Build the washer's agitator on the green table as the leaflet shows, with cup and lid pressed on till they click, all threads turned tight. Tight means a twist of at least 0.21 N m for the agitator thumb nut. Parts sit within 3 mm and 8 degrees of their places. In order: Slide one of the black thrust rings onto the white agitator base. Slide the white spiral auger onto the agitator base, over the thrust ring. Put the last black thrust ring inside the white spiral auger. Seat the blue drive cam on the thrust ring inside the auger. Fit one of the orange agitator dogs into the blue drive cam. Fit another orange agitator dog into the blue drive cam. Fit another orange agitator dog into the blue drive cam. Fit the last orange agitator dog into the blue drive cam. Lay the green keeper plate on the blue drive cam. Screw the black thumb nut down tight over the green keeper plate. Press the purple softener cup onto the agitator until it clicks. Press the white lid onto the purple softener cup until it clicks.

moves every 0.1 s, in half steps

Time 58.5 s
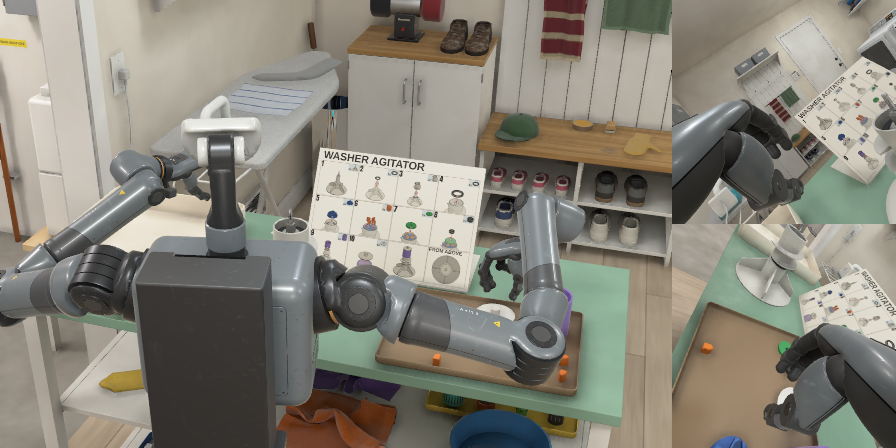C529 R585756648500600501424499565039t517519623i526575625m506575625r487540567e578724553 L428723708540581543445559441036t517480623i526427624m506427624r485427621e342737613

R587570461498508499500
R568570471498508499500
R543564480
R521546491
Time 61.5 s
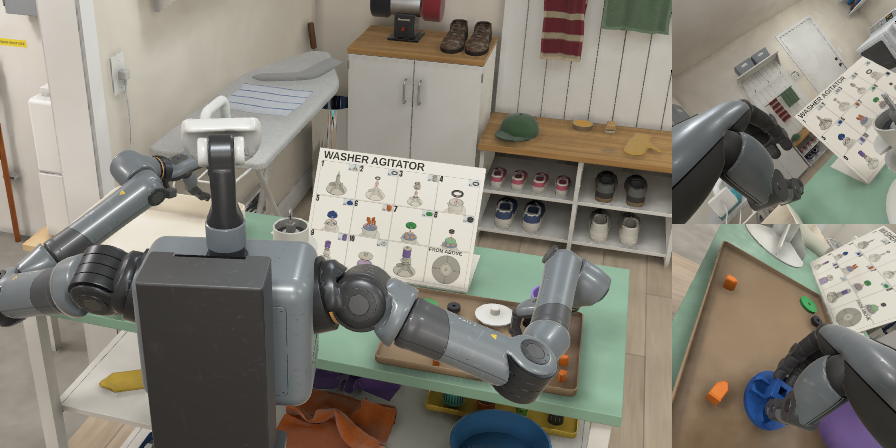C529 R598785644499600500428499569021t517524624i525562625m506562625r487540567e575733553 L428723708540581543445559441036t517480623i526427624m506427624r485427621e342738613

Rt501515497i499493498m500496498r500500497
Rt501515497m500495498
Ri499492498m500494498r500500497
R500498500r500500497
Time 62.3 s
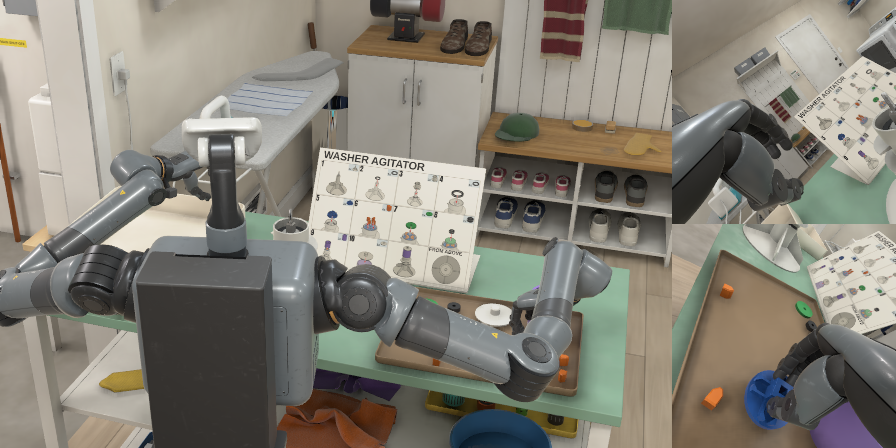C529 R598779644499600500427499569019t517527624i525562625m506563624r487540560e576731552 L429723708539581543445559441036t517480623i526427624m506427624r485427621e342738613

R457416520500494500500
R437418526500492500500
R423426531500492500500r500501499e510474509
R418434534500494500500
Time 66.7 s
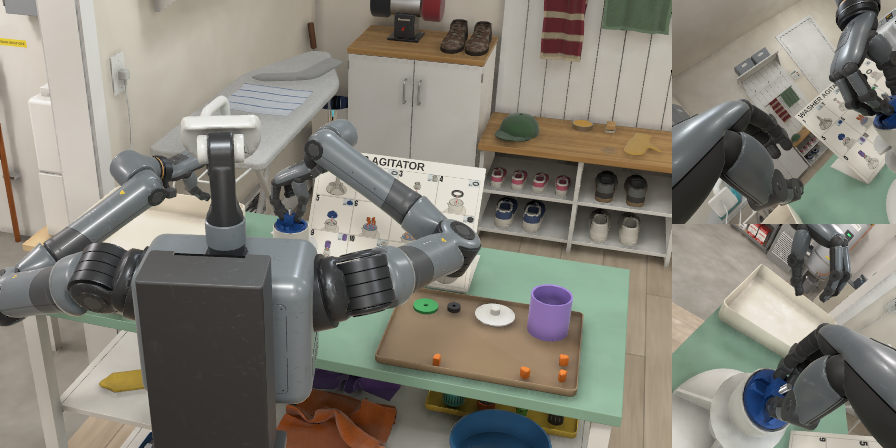C529 R471735695499600499409499541019t517526624i525562625m506563624r486543556e553718628 L428723708540581543445559441036t517480623i526427624m506427624r485427621e342737613

R502514501
R502512501
R500510500
R500506500
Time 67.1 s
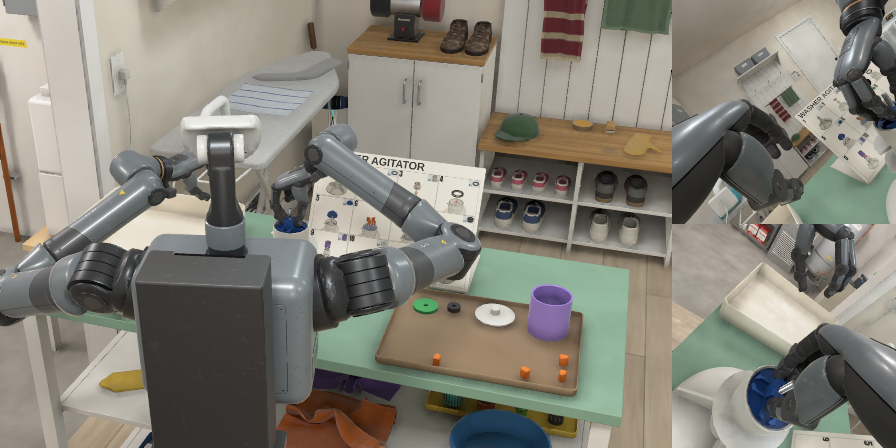C529 R471737695499600499409499541019t517526624i525562625m506563624r486543556e553719628 L428723708540581543445559441036t517480623i526427624m506427624r485427621e342737613

hold
R502502501
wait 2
Rt500507499i500496499m500498500
Rt500499500i500499500m500499500
Ri500501500m500501500
Rt500498500i500501500m500502500
Rt500498500i500502500m500502500
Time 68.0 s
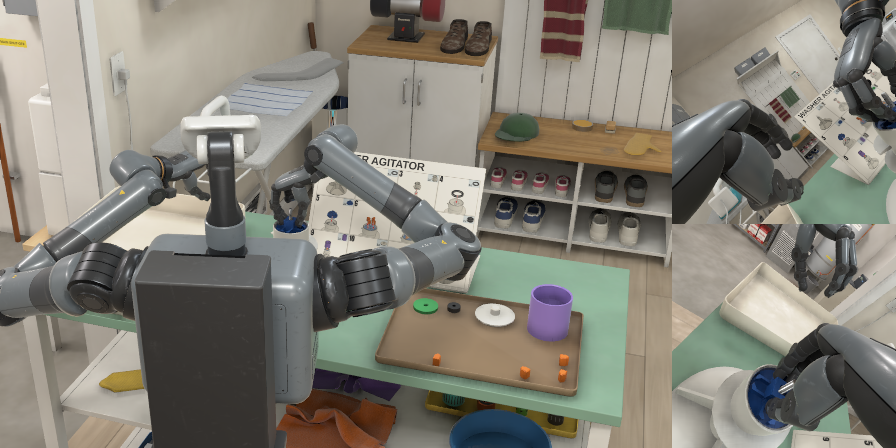C529 R471738695499600499409499541022t517525624i525564625m506564625r486543556e553720628 L428723708540581543445559441036t517480623i526427624m506427624r485427621e342737613

Rt500497500i500503500m500503500
Rt500496500i501509499m500506500r500499504
Rt500499500i501509499r500497506
Ri500505500r500497507
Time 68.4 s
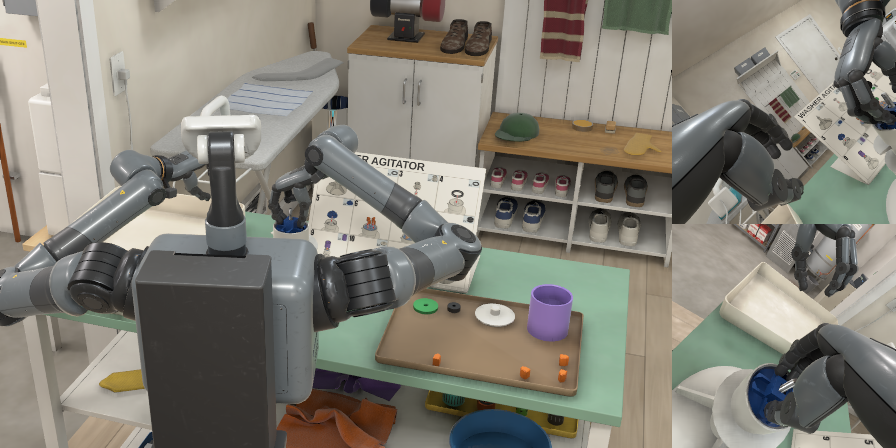C529 R471738695499600499409499541032t517521624i526571625m506570625r487541560e553720628 L428723708540581543445559441036t517480623i526427624m506427624r485427621e342737613

Ri500499500r500499505
Ri500498500r500500504
hold
R500490500r500500502
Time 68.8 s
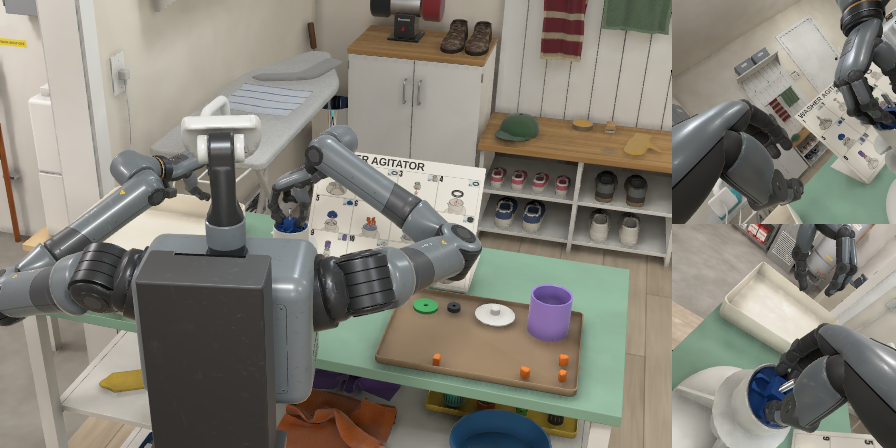C529 R471738695499600499409499541032t517522624i526571625m506571625r487540565e553720628 L428723708540581543445559441036t517480623i526427624m506427624r485427621e342737613

R500478500
R498468499
R498464499
R500472500
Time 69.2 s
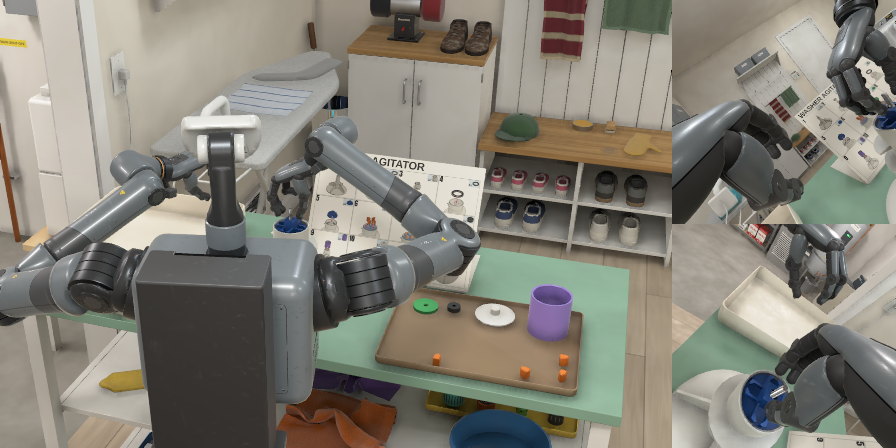C529 R471732695499600499409499541032t517522624i526571625m506571625r487540566e553717629 L428723708540581543445559441036t517480623i526427624m506427624r485427621e342737613

hold
hold
hold
Rt501511500i500498500m500514500r500498506
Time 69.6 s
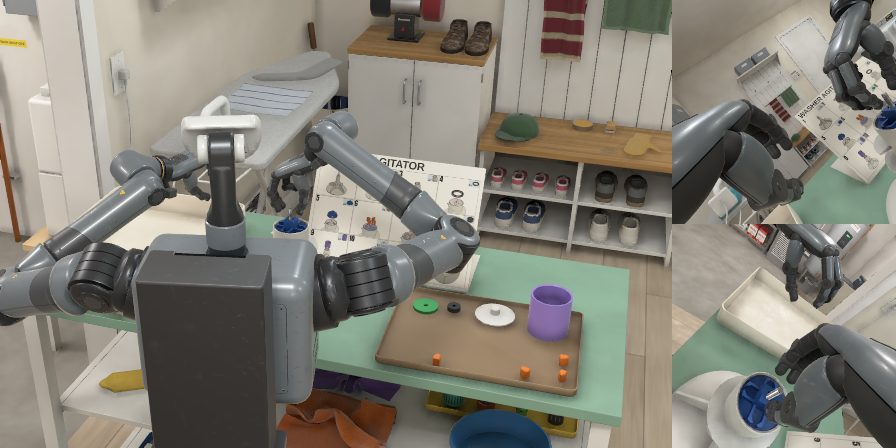C529 R471730695499600499409499541032t517523624i526571625m506571625r487540567e553716629 L428723708540581543445559441036t517480623i526427624m506427624r485427621e342737613

Rm500519502r500502510
Rm500520502r500503510
Rm500520500r500504511
Rm500520498r500505511
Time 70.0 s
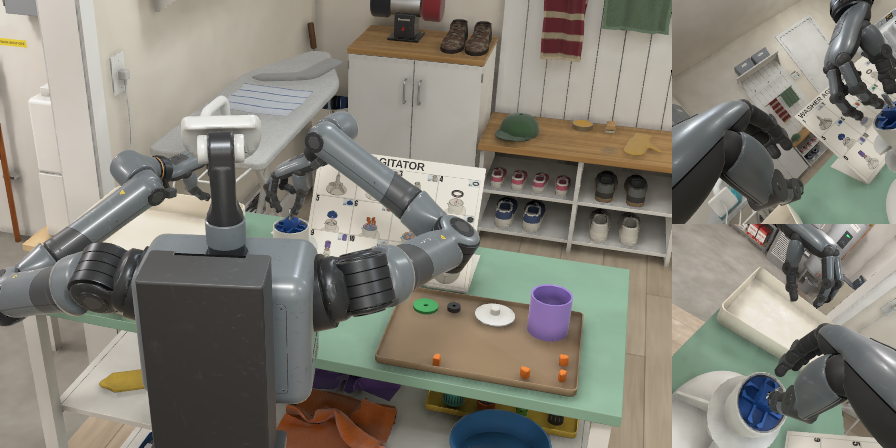C529 R471730695499600499409499541034t518533624i526569625m506598627r487542581e553716629 L428723708540581543445559441036t517480623i526427624m506427624r485427621e342737613

Rm500520497r500506510
Rm500520495r500508510
Rm500520493r499509510
Rm500519491r499510509
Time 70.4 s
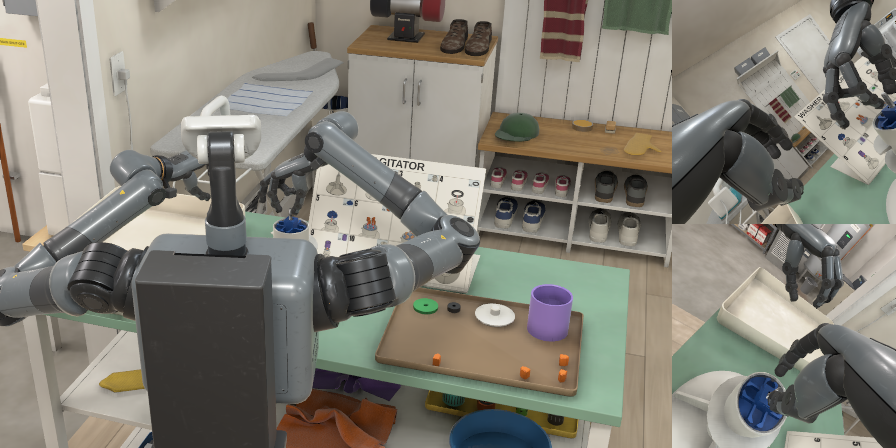C529 R471730695499600499409499541047t518533624i526569625m506624620r486552594e553716629 L428723708540581543445559441036t517480623i526427624m506427624r485427621e342737613

Rm500519490r499511509
Rm500516490r499512508
Rm500511493r499513507
R502496499m500508494r499514506
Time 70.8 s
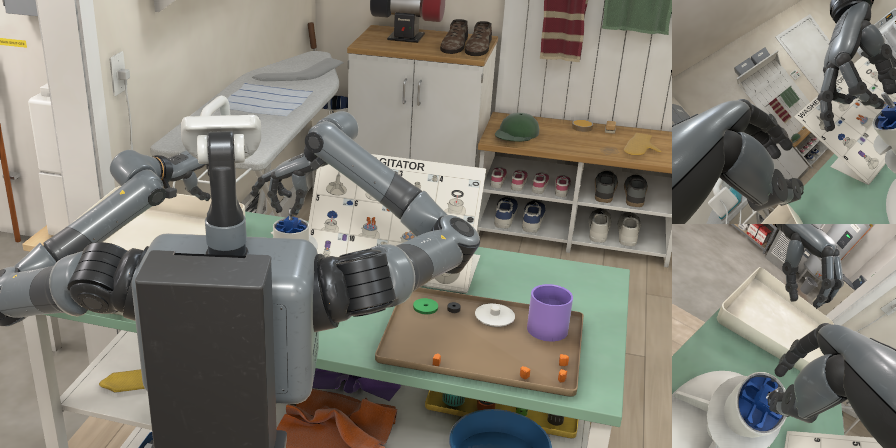C529 R471730695499600499409499541056t518533624i526569625m506643609r485568604e553716629 L428723708540581543445559441036t517480623i526427624m506427624r485427621e342737613

R510480492m500506496r499515505
R524466482500502500500m500505496r499515504
R552472462500504500500m500505496r499516502
R577490444500504500500m500505496r499516501
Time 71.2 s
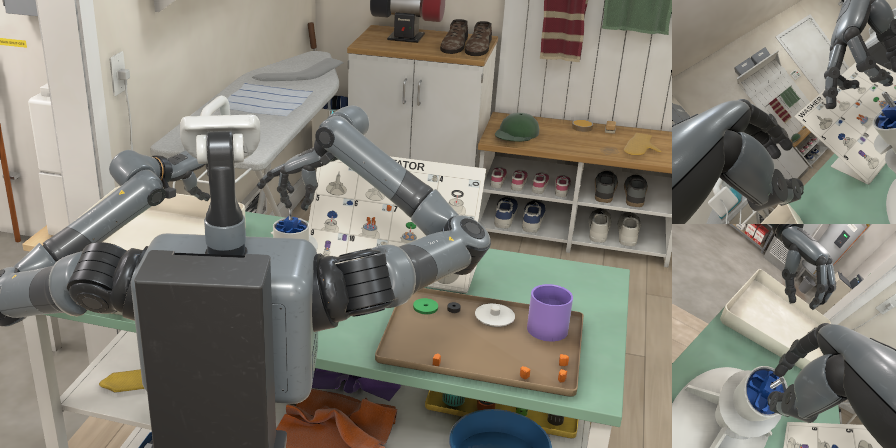C529 R479725690499600500409499543060t518533624i526569625m506651603r484588609e557715626 L428723708540581543445559441036t517480623i526427624m506427624r485427621e342737612

R594510434502504501500r498517500e577498413
R603526433500506500500r498516498e581500391
R604540443498506499500r499513499
R607550458498506499500r499510499
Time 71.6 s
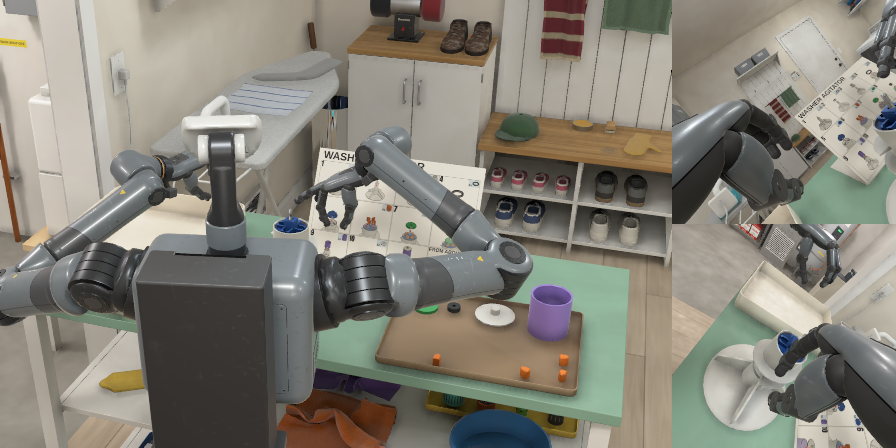C529 R501731677498600500411498546061t518533624i526569625m506653601r482607609e573715604 L429723708540581543445559441036t517480623i526427624m506427624r485427621e342737613

R612556476498506499500r499507500
R614558485498506499500r499506500
R607558471500506500500r500506500
R600558450500506500500r500505500
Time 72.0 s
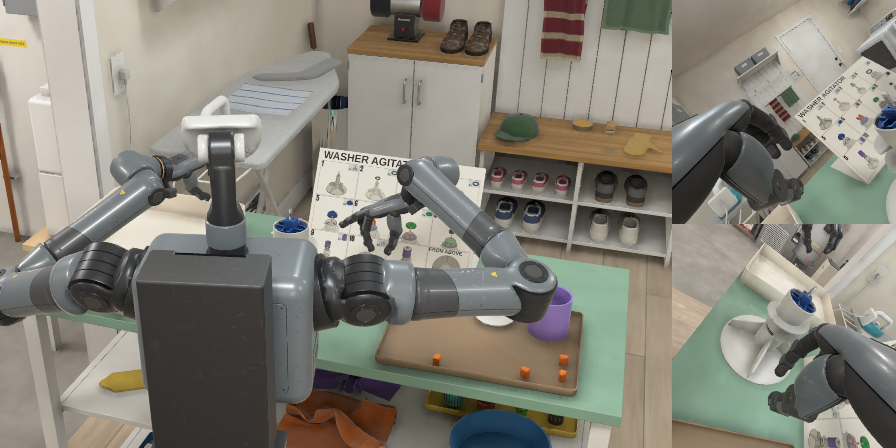C529 R524744671497600501414497551061t518533624i526569625m506653601r481615609e580714583 L428723708540581543445559441036t517480623i526427624m506427624r485427621e342737612

R584552436r500505500e510504403
R575552429499504498500r500505500e498540406
R570558424499506498500r500505500e488554406
R570562417498506499500r499506499
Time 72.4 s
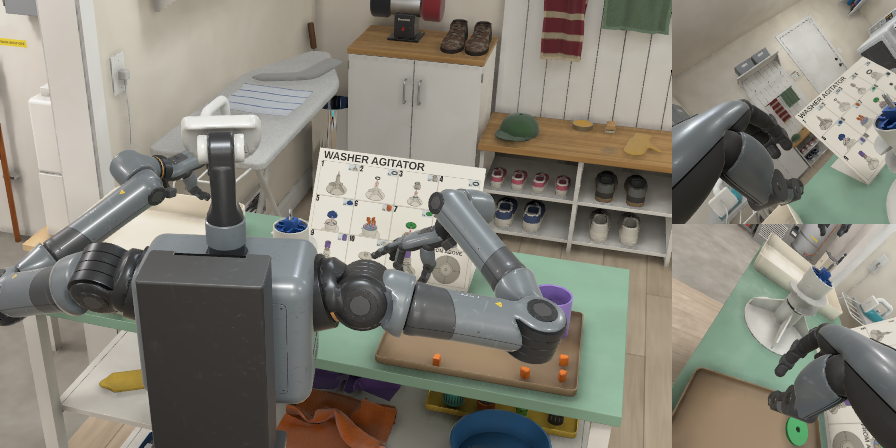C529 R540756656497600501416497553061t518533624i526569625m506653601r480622609e580720561 L428723708540581543445559441036t517480623i526427624m506427624r485427621e342737613

R563566413498504499500r499506499
R554570415498504499500r499506498
R537566433498504499500r499506498
R520558458r499506498
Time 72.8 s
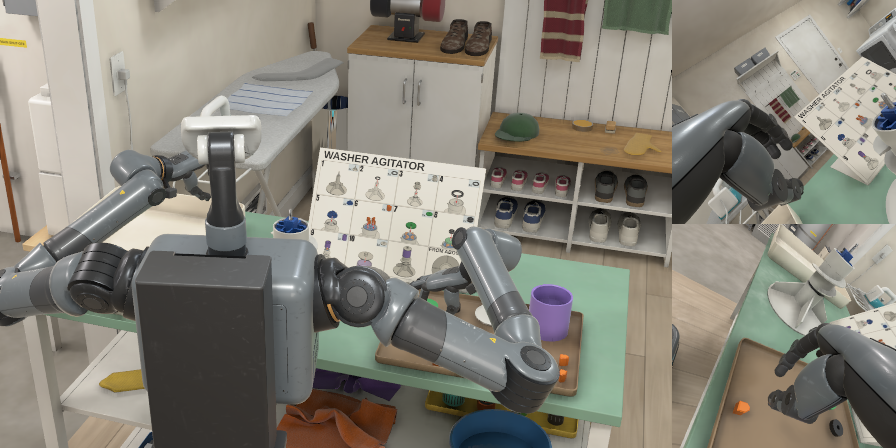C529 R550769640497600501417497556061t518533624i526569625m506653601r480630606e573729542 L428723708540581543445559441036t517480623i526427624m506427624r485427621e342737613

R508540479498502499500r499505498
Rr499506497
Rr499506496
R500500500r499506496
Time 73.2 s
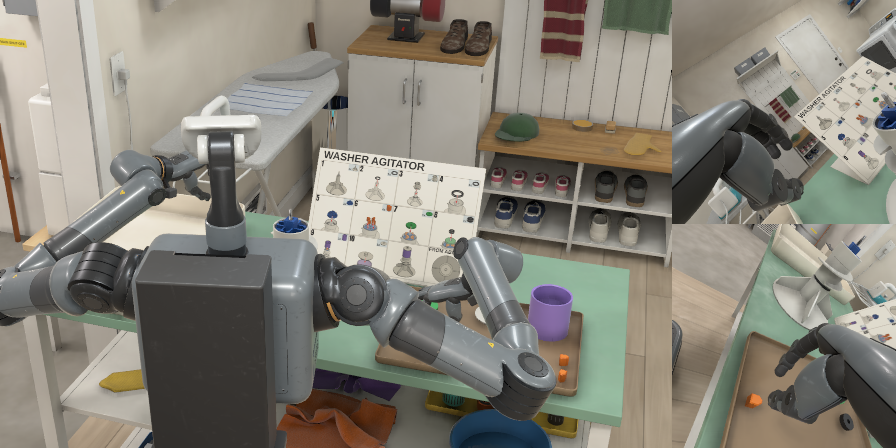C529 R551773639497600501418497557061t518533624i526569625m506653601r479638602e572731539 L428723708540581543445559441036t517480623i526427624m506427624r485427621e342737613

Rr500502498
R500512500r500502498
R502530499r500502498
R504542499501502498500r500501499
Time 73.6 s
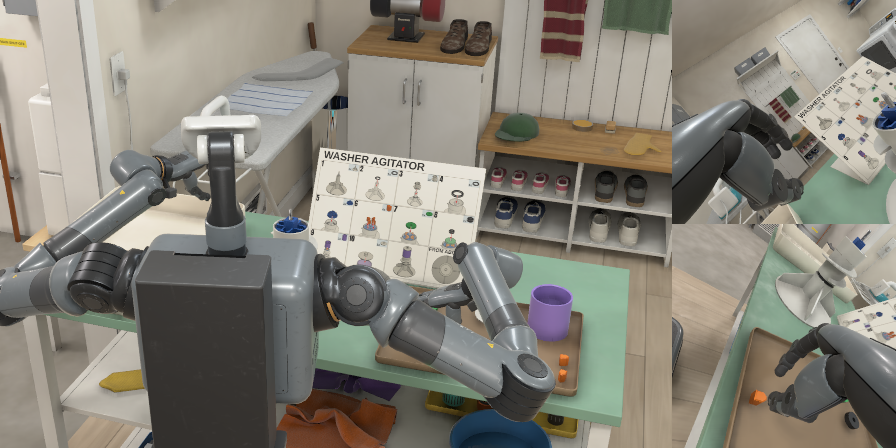C529 R551777639497600501418497557061t518533624i526569625m506653601r478642599e571731539 L428723708540581543445559441036t517480623i526427624m506427624r485427621e342737613

R502544499t500501499r500501499e497502495
R502542499500502500500
R500536500
R499528502t500501499
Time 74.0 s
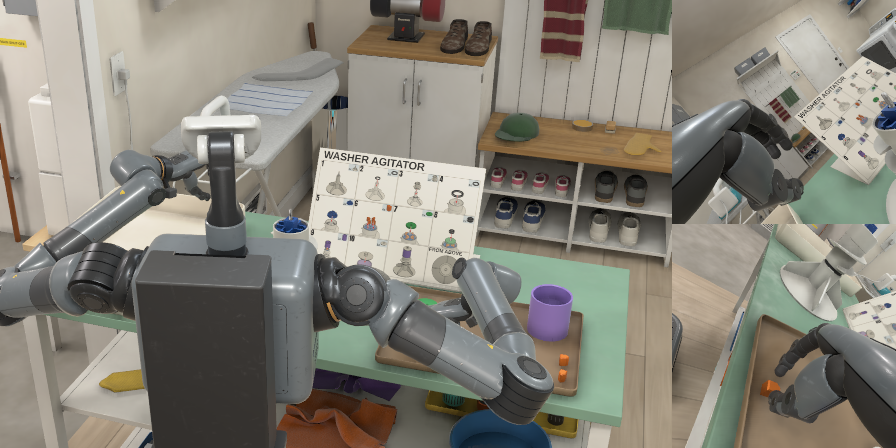C529 R551786639497600501418498558060t518534623i526569625m506653601r478642599e571732539 L428723708539581543445559441036t517480623i526427624m506427624r485427621e342737613

R500520500t501502499
R501512498
R500504500
hold
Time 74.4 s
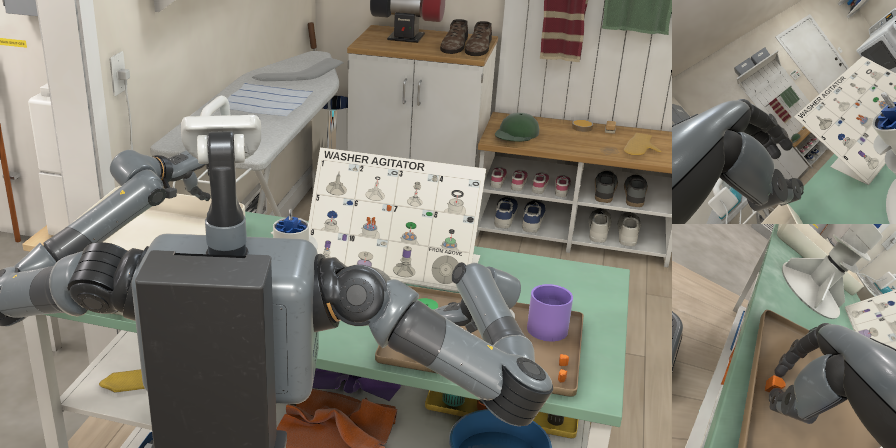C529 R551788639497600501418497558058t519536622i526569625m506653601r478642599e570733539 L428723708540581543445559441036t517480623i526427624m506427624r485427621e342737613

hold
hold
hold
Rt500502500i500498500
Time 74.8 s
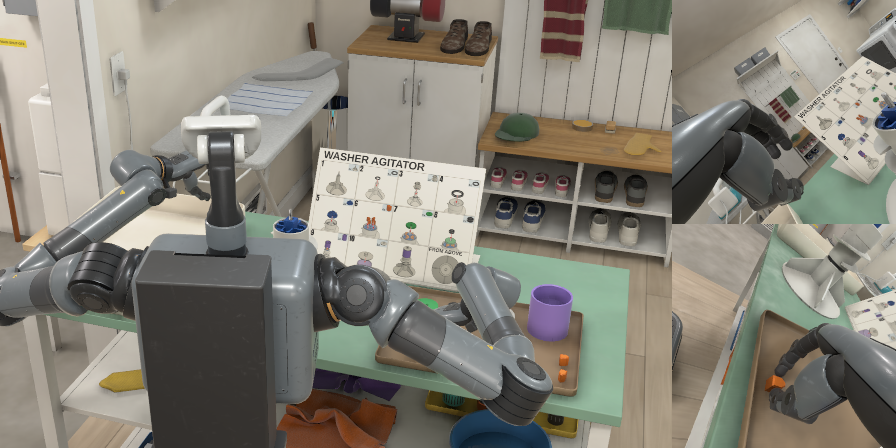C529 R551788639498600501418498558058t519536622i526569625m506653601r478642599e570733539 L428723708540581543445559441036t517480623i526427624m506427624r485427621e342737613

Rt501508499i500497500
Ri499494499
Rt501509498i499494498
Rt502511497
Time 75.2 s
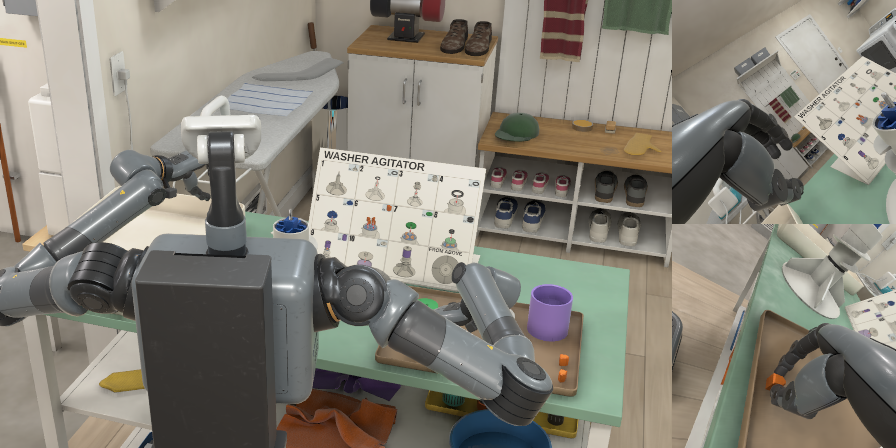C529 R551788639498600501418498558052t520541622i525567624m506653601r478642599e570733539 L428723708540581543445559441036t517480623i526427624m506427624r485427621e342737613

hold
Rt502511497
Ri499493499
Rt502511496
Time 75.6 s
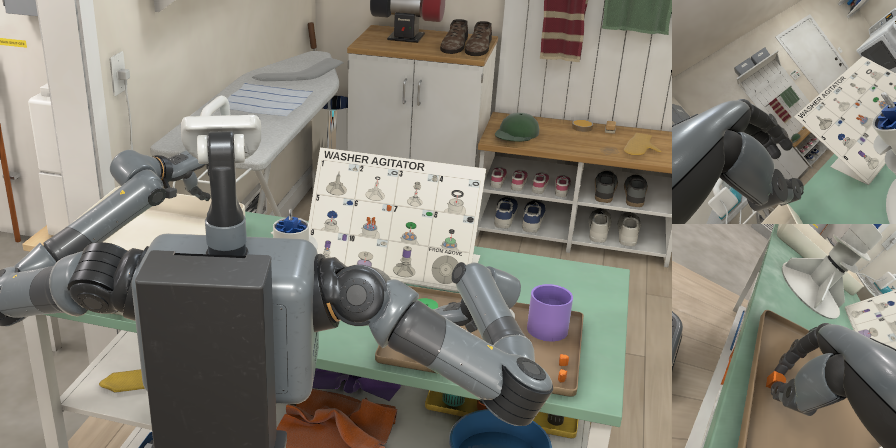C529 R551788639498600501418498558050t520545622i526570625m506653601r478642599e570733539 L428723708540581543445559441036t517480623i526427624m506427624r485427621e342737613

Rt502509497
hold
hold
R500484500
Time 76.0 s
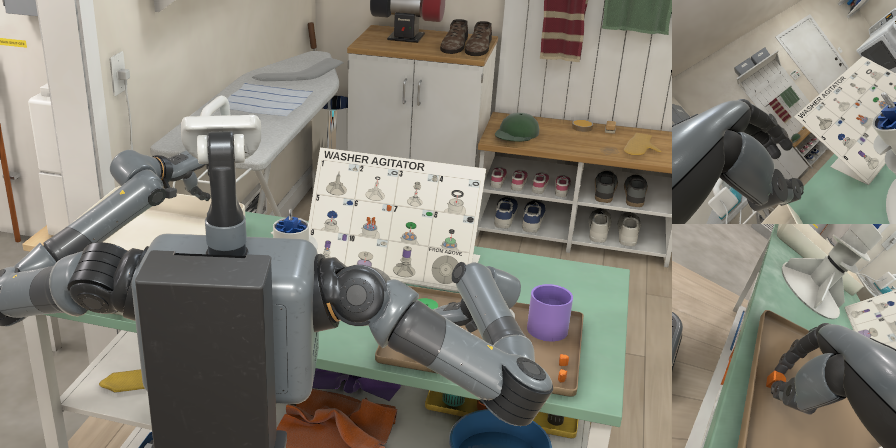C529 R551787639497600501418497558050t520546622i526571625m506653601r478642599e570733539 L428723708540581543445559441036t517480623i526427624m506427624r485427621e342737613

R499464502
R495440509
R491422518
R484412537
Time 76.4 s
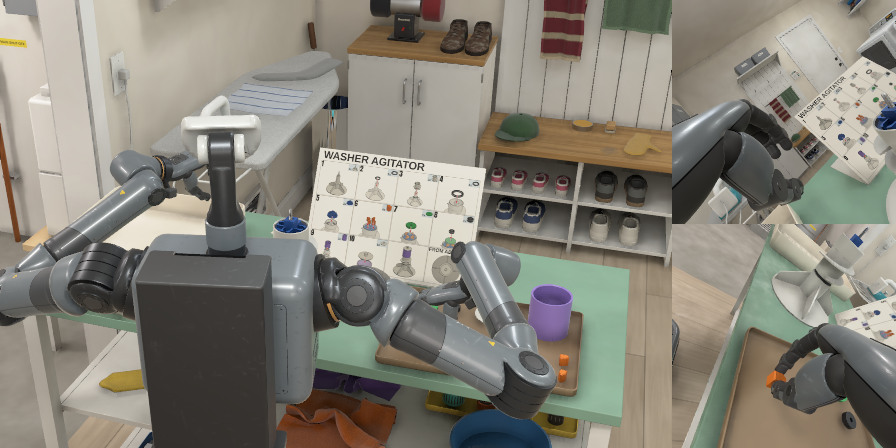C529 R550773641498600501418498558049t521546622i526571625m506653601r478642599e572731540 L428723708540581543445559441036t517480623i526427624m506427624r485427621e342737613

R475410553e531468556
R466412563
R461418566
R455420567
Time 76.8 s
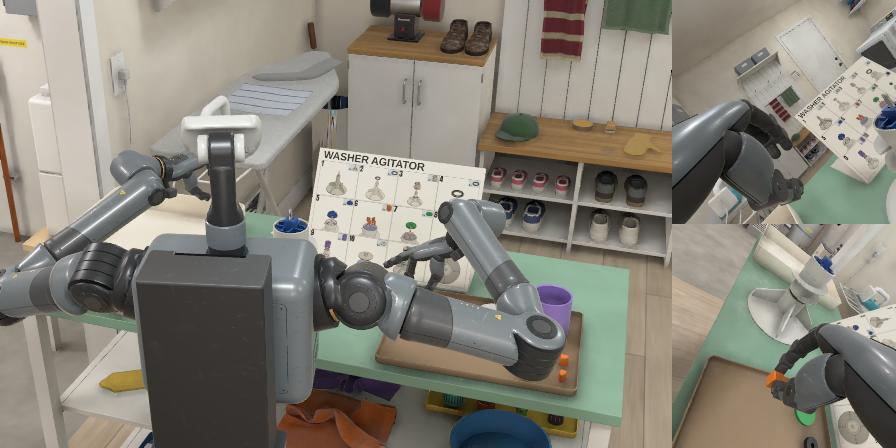C529 R543755655498600500418498558049t521546622i526571625m506653601r478642599e578723555 L428723708539581543445559441036t517480623i526427624m506427624r485427621e342737613

R451422567502502501500
R445426566
R441428565
R438430560
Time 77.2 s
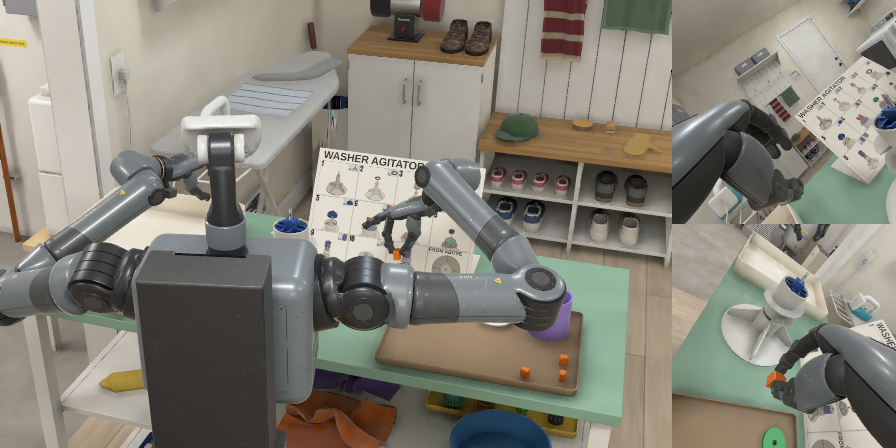C529 R531739669499600500419499558049t521546622i526571625m506653601r478642599e581711573 L428723708539581543445559441036t517480623i526427624m506427624r485427621e342737613

R432432552
R422430535
R416428521
R411430513501500502500
